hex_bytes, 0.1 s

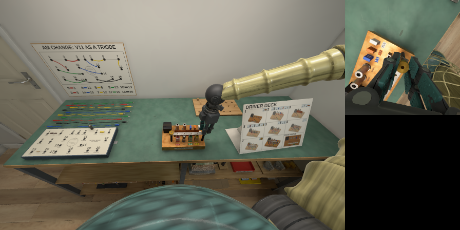R 182 526 415, 0 100 0, 23 0 -97, 21. Base. Camera 680, 0 71 71, 100 0 0

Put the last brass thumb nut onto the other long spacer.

8017FE827809805854FF7800800800
